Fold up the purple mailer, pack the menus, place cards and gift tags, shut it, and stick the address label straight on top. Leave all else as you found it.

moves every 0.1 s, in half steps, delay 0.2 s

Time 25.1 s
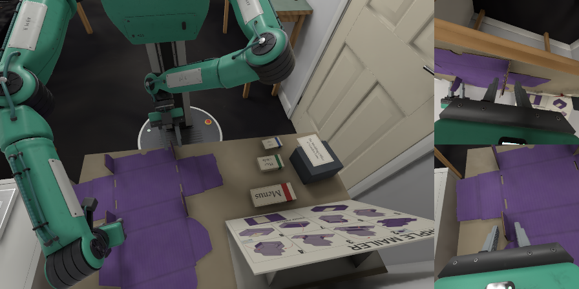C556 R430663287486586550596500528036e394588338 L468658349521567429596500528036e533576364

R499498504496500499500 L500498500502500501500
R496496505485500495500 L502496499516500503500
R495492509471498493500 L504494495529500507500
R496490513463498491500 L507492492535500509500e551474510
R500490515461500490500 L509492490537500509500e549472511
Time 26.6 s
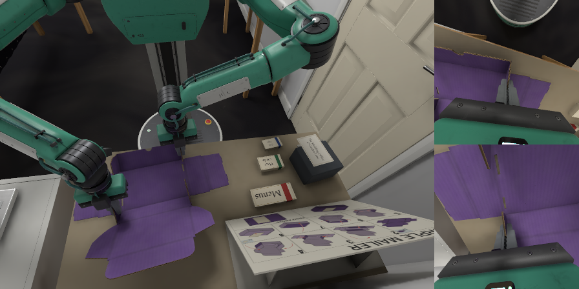C556 R434659295508595471596500527002e347580347 L476656342500600499596500527002e558571373

R513504521464496489500 L520506489535498509500e498526501
R511506520464496489500 L518508489531498507500
R509506519463496491500 L515514484520498504500
R507508519465496491500e488534517 L515520477
R505510518463496491500 L514528475
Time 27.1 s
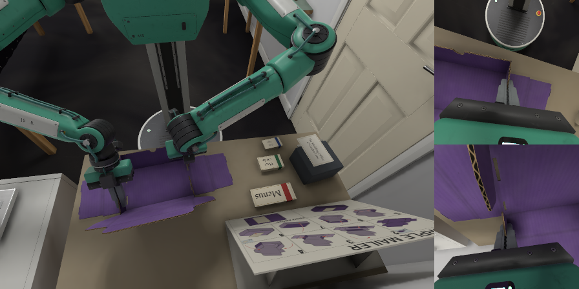C556 R436659299517578440596500526002e340587353 L481657339491595529596501528002e559577373

R503510518465496491500 L511534476
R503514518479498494500 L509536484497500497500
R503518518492498498500 L506536494
R503522518 L504532499
R504526514
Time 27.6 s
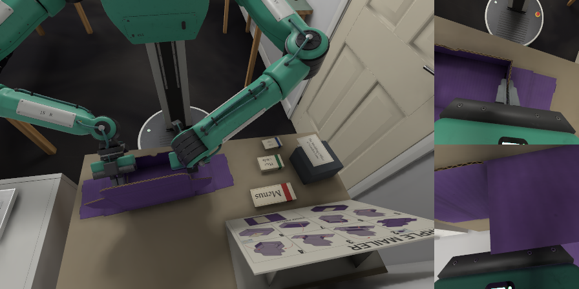C556 R436660302522557421596500527002e337595358 L482662333491595529596500528003e556580373

R503524509
hold
hold
hold
hold
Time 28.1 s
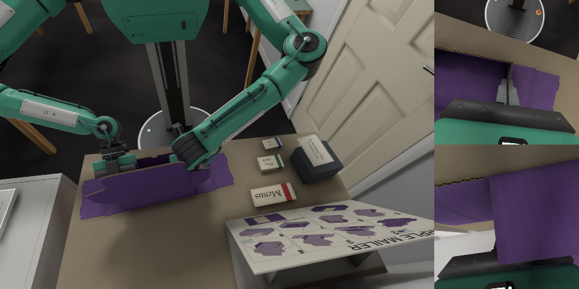C556 R436661303523558421596500527002e337596358 L483663333492595529596500528002e556581373

L502500501500500500500
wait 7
L502500501500500500512
hold
hold
hold
L499494502
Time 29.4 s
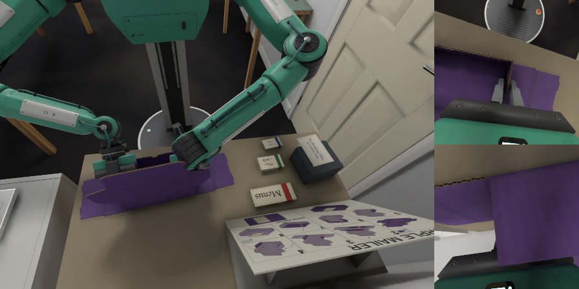C556 R436661303522558422596500527002e337596358 L483663333492596528596500528014e556581373

L500464506496502499500
L503428509494504498500
L534426511490506499500
L570448509486508498500e564458530
L596478507482510497500e575468542
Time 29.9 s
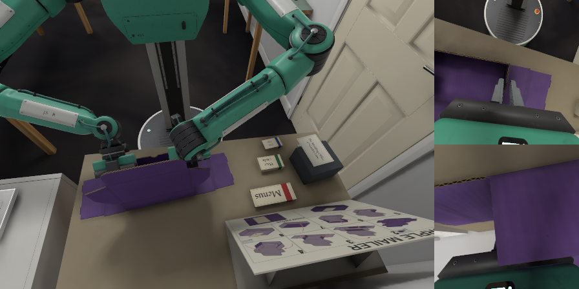C556 R436661303522558422596500527002e337596358 L483654334493596526597500526014e558577373

L608500504482510497500e575480548
L610524504482510497500e573496554
L606540503482510497500e565506553
L593558503482510497500e554520550
L580572504482510497500e542524542
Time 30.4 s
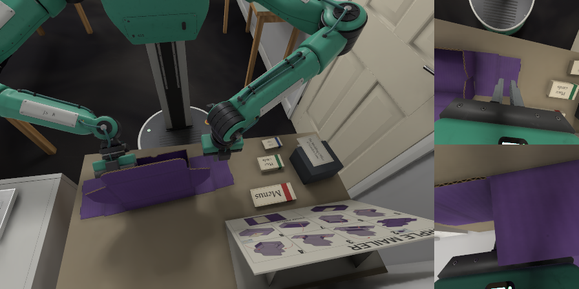C556 R436661303522558422596500527002e337596358 L512654336498600508599501517014e581570388

L547564502
L515540500496502499500
L496526499
L492518498
L484510497
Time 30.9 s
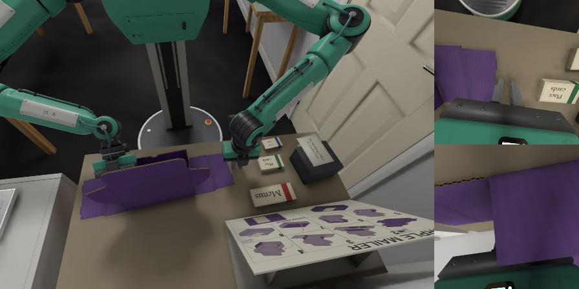C556 R436661303522558422596500527002e337596358 L523667336500600500599500512014e586575393

L476506497
L476500495490502499500
L484494497477502499500
L486490498468500501500
L486484498463500503500
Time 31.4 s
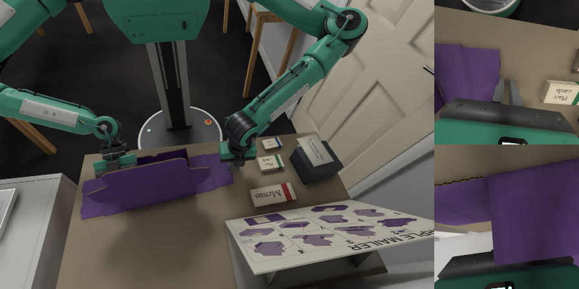C556 R436661304522559422596500527002e337596358 L521668336502600495599498512012e585576392

L484480497462498509500
L482480499464496516500e531506537
L484480499469496518500e527510535
L482482497478498516500
L484484497483496516500
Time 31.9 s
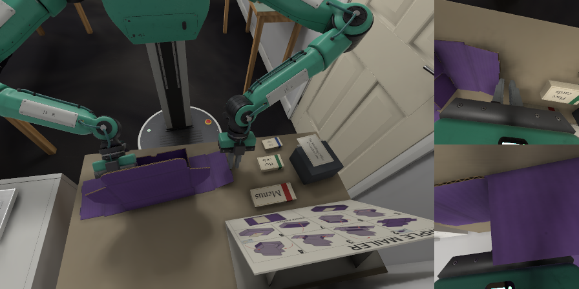C556 R436661303522559422596500527002e337596358 L520664335497593463599509515012e593577401

L484484497483496516500
L481476494478492518500
L474464488475488522500
L468456482473486521500
L463452476472484517500
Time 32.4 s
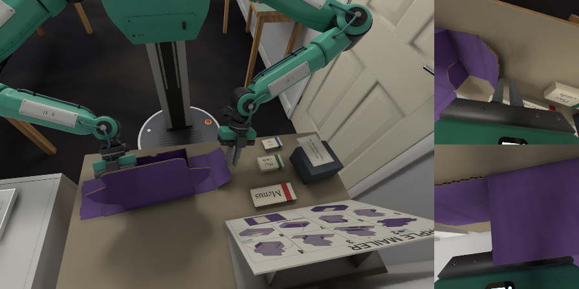C556 R436661303522559422596500527002e337596358 L517659334489585448596523518013e597580408

L454448471472484510500e482526482
L447446467474484504500e466522460
L435446461485490495500e447510434
L428452461498496487500e436488416
L448466472502500488500
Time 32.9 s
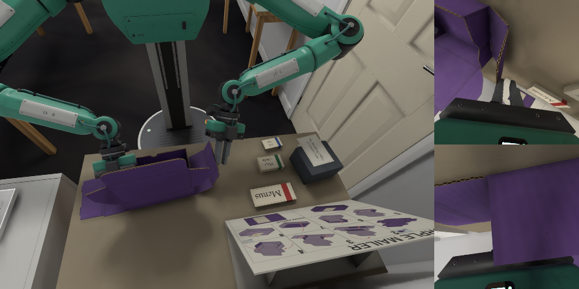C556 R436661303522559422596500527002e337596358 L506646328491569428590537523014e594587406

L478486489
hold
hold
hold
hold
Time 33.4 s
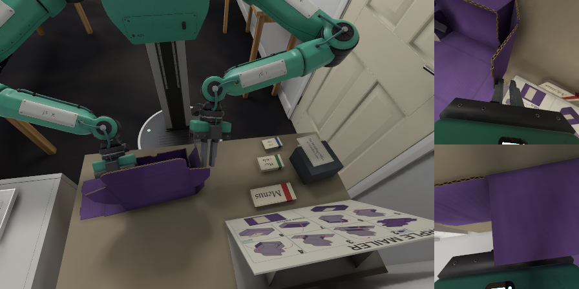C556 R436661303522559422596500527002e337596358 L498641323495570429592531524014e585585395

hold
L498500499
hold
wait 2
L485500495502500488538
L465502491505500478500
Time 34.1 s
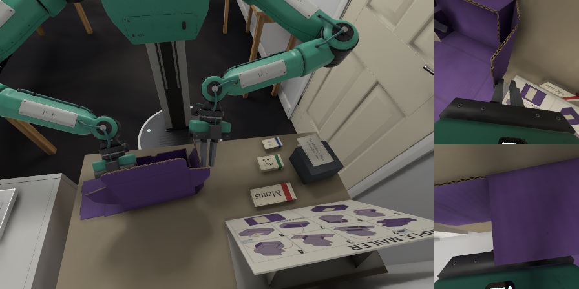C556 R436661303522559422596500527002e337596358 L497641323495570429592531524014e585585394

L450508487506500473500
L447514488507500471500e418490433
L457522491507500471500
L462530493508500475500
L466540494505500485500
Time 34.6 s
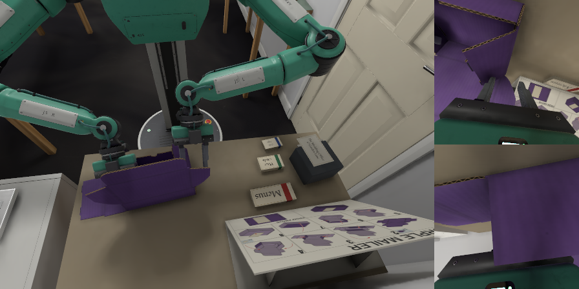C556 R436661303522559422596499527002e337596358 L487644320513573432596507525052e567583379

L472546496
L490546499
L506542502e499518504
L519536506
L524530505
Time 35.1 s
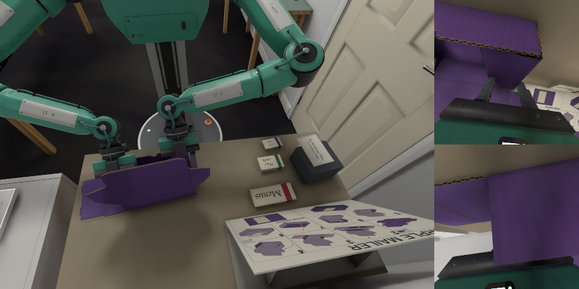C556 R436661303522559422596500527002e337596358 L481654319518573434597500526052e559589376

L521524506
L513516504
L508512502
L504510501
L504506501
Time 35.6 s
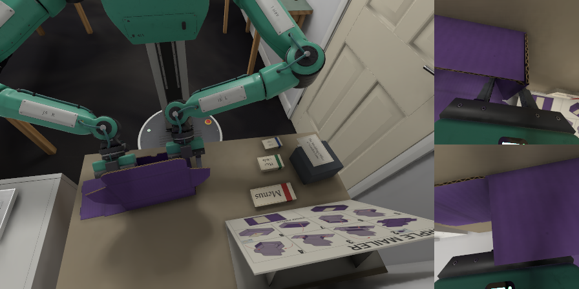C556 R436661303522559422596500527002e337596358 L485660320517573434597500525052e561592378

hold
hold
hold
L502496501500498500460
L502494499500498500460
L502492499500498500460
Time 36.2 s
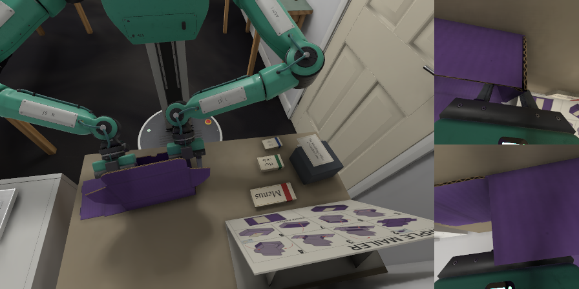C556 R436661303522559422596500527002e337596358 L485661320517573434597500526053e561592378

L504492501500500500476
L506494502
L502498501
L498498499
hold
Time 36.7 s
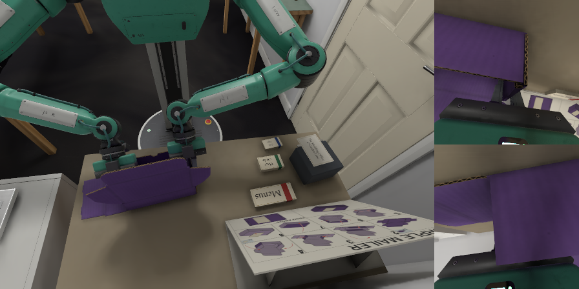C556 R436661304523559423596499528002e337596358 L486660320517573434597501526013e562592379

hold
L498496499501500498496
L501492498501502498500
L499492498
L499492498
